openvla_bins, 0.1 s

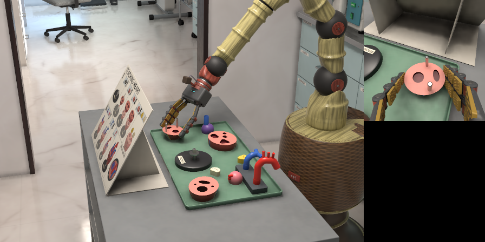R -28 28 1903, -55 83 -12, -64 -32 70, 84. Base. Camera 870, -1 -91 -42

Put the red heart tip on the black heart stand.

127 120 123 128 128 128 147 128 128 128
